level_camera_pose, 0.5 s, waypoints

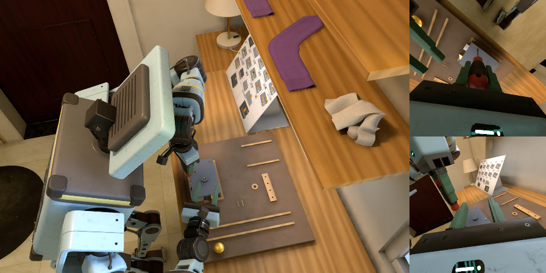R -59 947 550, 20 6 98, 98 0 -20, 46. L -126 937 630, 1 100 1, -56 -1 83, 33. Base. Camera 1152, -6 78 63, 100 7 0
R485737388520506598598500480046 L468734408501600501444499583033 B500500500

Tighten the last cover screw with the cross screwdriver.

L468734408499600502401500483020
